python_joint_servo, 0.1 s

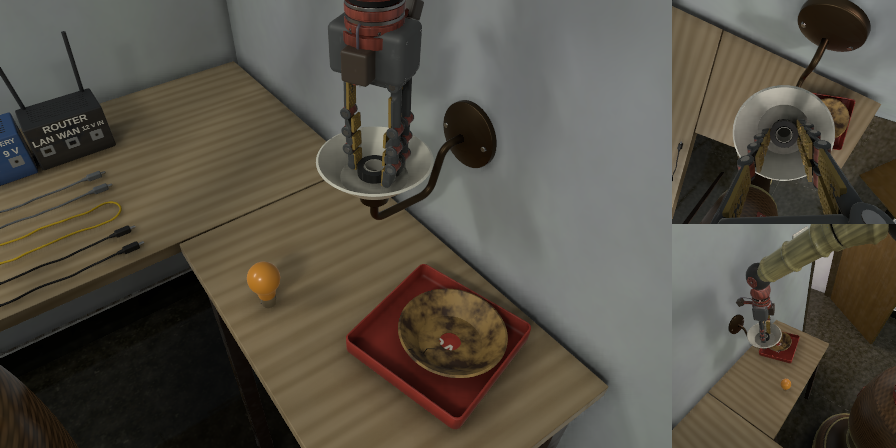R joints -22 28 11 89 0 52 159, 620 237 251, 0 0 -100, 68 -73 0, 43. Torso joints 260. Camera 438 -292 662, 17 71 -68, 96 -27 -5
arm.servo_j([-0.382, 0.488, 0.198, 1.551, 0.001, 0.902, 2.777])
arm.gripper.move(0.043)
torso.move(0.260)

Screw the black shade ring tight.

arm.servo_j([-0.378, 0.492, 0.196, 1.547, 0.013, 0.911, 2.765])
arm.gripper.move(0.053)
